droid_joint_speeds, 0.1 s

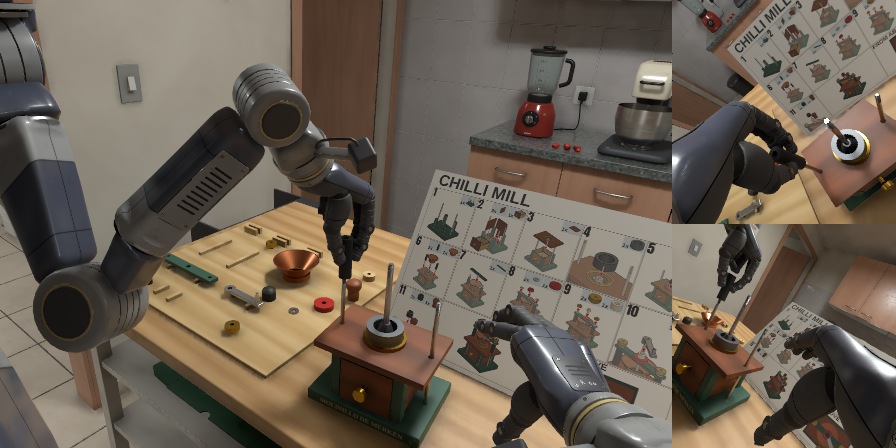R joints 37 51 -50 46 115 -81 -85, 580 -141 1034, 5 66 -75, 26 72 64, 96, tips 15 -12 123, 21 106 124, 4 106 125, -13 107 122, -28 104 102. L joints -55 39 30 102 -51 -103 29, 485 72 1095, 1 0 -100, -87 -50 -1, 8, tips 14 -34 124, 24 -55 125, 6 -59 125, -10 -43 56, -22 -41 51. Torso joints 703. Base. Camera 269 -473 1392, 31 86 -40, 94 -33 3

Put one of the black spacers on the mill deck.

[0.00, 0.00, 0.00, 0.00, 0.00, 0.00, 0.00, 0.00, 0.000, 0.000, 0.000, 0.000, 0.000, 0.000, 0.000, 0.000, 0.000, 0.000, 0.000, 0.000, 0.000, 0.000, 0.000, -0.06, -0.23, 0.05, -0.08, 0.07, 0.12, 0.17, 1.00, 0.000, 0.000, 0.000, 0.000, 0.000, 0.000, 0.000, 0.000, 0.000, 0.000, 0.000, 0.000, 0.000, 0.000, 0.000, -0.001, 0.000, 0.000, 0.00]
